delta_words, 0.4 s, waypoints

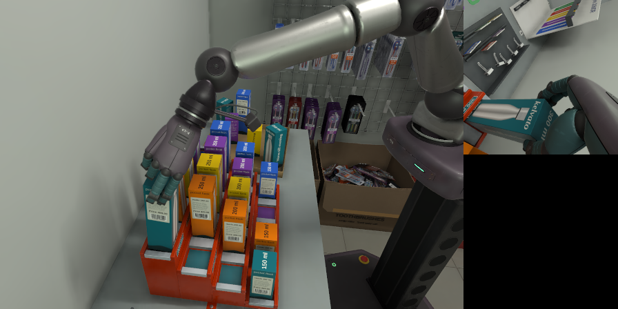R -128 395 444, -48 87 16, -17 9 -98, 47, tips 15 14 124, 24 76 125, 6 76 125, -10 43 56, -22 41 51. Base. Camera 721, 1 59 81, 100 -1 0

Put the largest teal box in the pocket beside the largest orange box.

R left 16 down 9 away 2 tipnear 1 tipright 7 close 14t501520497i498490498m499488497r500500500l500500500 B499499500
